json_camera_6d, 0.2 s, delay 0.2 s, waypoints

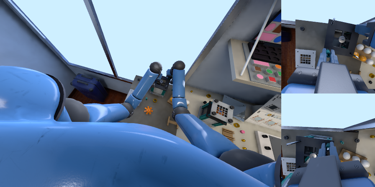R 262 -146 848, 3 16 99, 100 9 -4, 15. L 117 -112 787, 11 19 98, 92 35 -17, 15. Base. Camera 872, 0 -45 -89
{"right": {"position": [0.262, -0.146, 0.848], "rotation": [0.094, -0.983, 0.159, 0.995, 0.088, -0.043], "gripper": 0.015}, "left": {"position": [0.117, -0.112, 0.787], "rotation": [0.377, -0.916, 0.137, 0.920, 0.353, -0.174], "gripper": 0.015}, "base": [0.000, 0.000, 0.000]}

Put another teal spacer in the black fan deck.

{"right": {"position": [0.261, -0.145, 0.849], "rotation": [0.094, -0.983, 0.161, 0.995, 0.088, -0.042], "gripper": 0.029}, "left": {"position": [0.117, -0.096, 0.818], "rotation": [0.375, -0.917, 0.135, 0.920, 0.351, -0.172], "gripper": 0.000}, "base": [0.000, 0.000, 0.000]}
